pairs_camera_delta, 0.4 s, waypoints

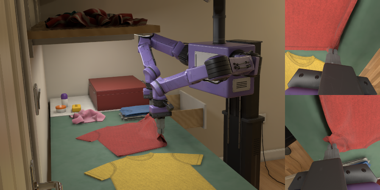R 55 84 1974, 3 97 23, -100 4 -4, 3. L 85 168 1705, 3 98 22, 95 -9 28, 2. Base. Camera 1398, -4 -97 -22

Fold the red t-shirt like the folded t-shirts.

R: position x=+33 y=+35 z=+20 rotation rx=+0.3 ry=+7.2 rz=+1.7 grip=-1 | L: position x=+53 y=+14 z=+17 rotation rx=+0.1 ry=-1.5 rz=-0.7 grip=-2 | base forward=-1 left=+0 turn_left=+0.0
